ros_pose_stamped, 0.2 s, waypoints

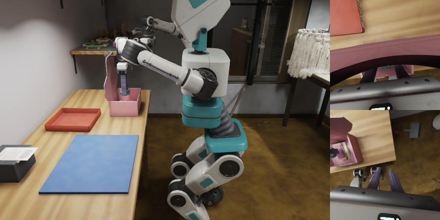R 363 -307 990, 0 0 -100, -25 -97 0, 30. L 453 -47 901, 0 0 -100, 10 -99 0, 53. Base. Camera 119 1189 1351, 8 -91 -40, -100 -9 0
right_pose: {position: {x: 0.3631, y: -0.3068, z: 0.9902}, orientation: {x: 0.992, y: -0.124, z: 0.001, w: 0.000}}
right_gripper: {position: 0.0303}
left_pose: {position: {x: 0.4529, y: -0.0466, z: 0.9013}, orientation: {x: -0.999, y: -0.052, z: 0.000, w: 0.001}}
left_gripper: {position: 0.0528}
base: {forward: 0.0000, left: 0.0000, turn_left: 0.000}

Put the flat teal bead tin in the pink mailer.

right_pose: {position: {x: 0.3634, y: -0.3068, z: 0.9902}, orientation: {x: 0.992, y: -0.123, z: 0.001, w: 0.001}}
left_pose: {position: {x: 0.4528, y: -0.0465, z: 0.8734}, orientation: {x: -0.999, y: -0.052, z: 0.000, w: 0.001}}
left_gripper: {position: 0.0503}
